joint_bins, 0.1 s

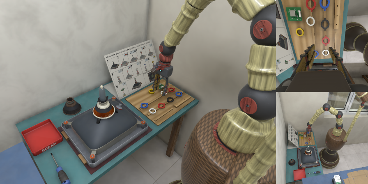R joints 24 17 39 97 2 27 75, 494 -196 128, 1 1 -100, -98 18 -1, 53. Torso joints 227. Base. Camera 81 609 834, 45 -63 -63, -79 -61 5

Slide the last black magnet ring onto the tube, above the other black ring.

136 132 129 125 126 126 121 103 128 128 128 128
